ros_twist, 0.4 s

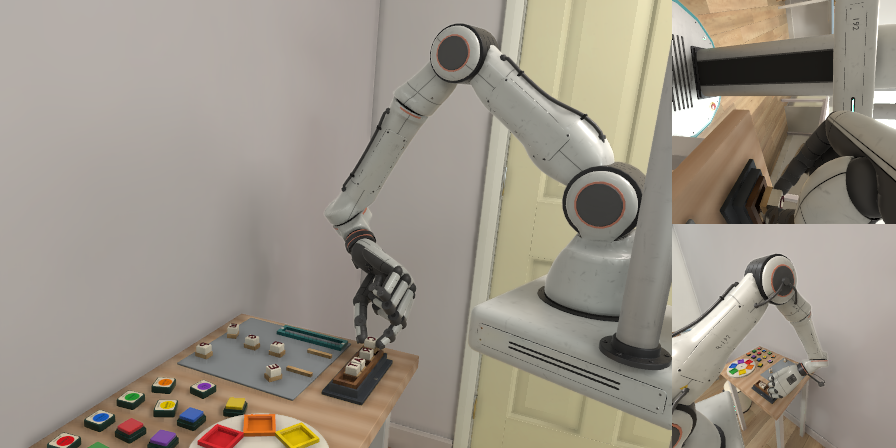R 380 185 857, -27 68 -68, -93 -36 1, 6, tips 20 47 176, 23 84 178, 9 64 89, -14 61 79, -31 59 72. Base. Camera -256 968 1326, 67 -70 -24, -71 -70 6

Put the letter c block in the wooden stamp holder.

twist: {linear: {x: 0.001, y: 0.001, z: -0.022}, angular: {x: -0.01, y: 0.03, z: -0.01}}
gripper: {position: 0.000}
thumb: {thumb_x: 0.000, thumb_y: 0.000, thumb_z: 0.000}
index: {index_x: 0.000, index_y: 0.000, index_z: 0.000}
middle: {middle_x: 0.000, middle_y: 0.000, middle_z: 0.000}
ring: {ring_x: 0.000, ring_y: 0.000, ring_z: 0.000}
little: {little_x: 0.000, little_y: 0.000, little_z: 0.000}
cmd_vel: {linear: {x: 0.000, y: 0.000}, angular: {z: 0.000}}
